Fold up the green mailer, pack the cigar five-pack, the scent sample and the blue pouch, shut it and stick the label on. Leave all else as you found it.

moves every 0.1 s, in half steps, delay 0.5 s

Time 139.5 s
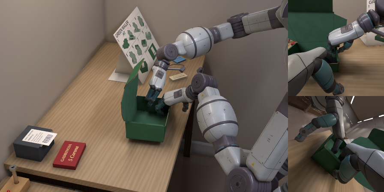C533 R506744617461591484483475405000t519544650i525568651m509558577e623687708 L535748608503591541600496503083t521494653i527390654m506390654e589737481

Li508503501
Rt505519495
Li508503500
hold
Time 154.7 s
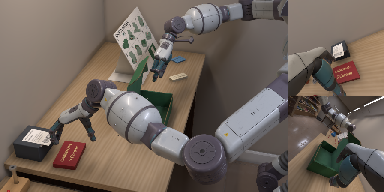C533 R517721639475595483460474412038t521518653i521598655m509554593e638669721 L436731535500600500600500502116t521511653i530374655m506373654e544683453

Rt500492501i501509501m499501514
Rt500482501i504519501m498513538
Rt500476500i506526499m497548555
Rt501481499i507518499m498571544
Rt500486497i505511498m499560520
Rm500528503
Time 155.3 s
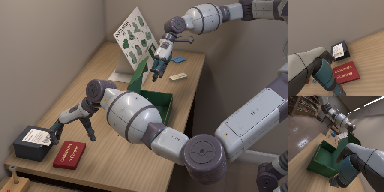C533 R517721639475595483460474412039t521517653i521599655m508554594e638669721 L436731535500600500600500502116t521511653i530374655m506373654e543683453

Rm500510499
hold
Rt500499500
Re500510496
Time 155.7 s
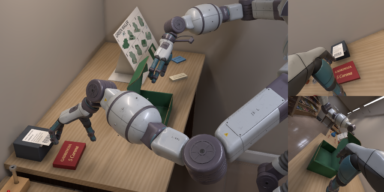C533 R517721639475595483460474412107t522492654i528627655m505611655e638669721 L436731535500600500600500502116t521511653i530374655m506373654e543683453

Re505530489
Re506544483
Re507550481
Re506552478
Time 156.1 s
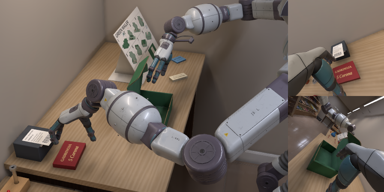C533 R517720639475595483460474412119t521487652i530629654m505630655e638669721 L436731535500600500600500502116t521511653i530374655m506373654e543683453

R498500499e505554476
Re502556472
Re503558470
R500500500e502558468
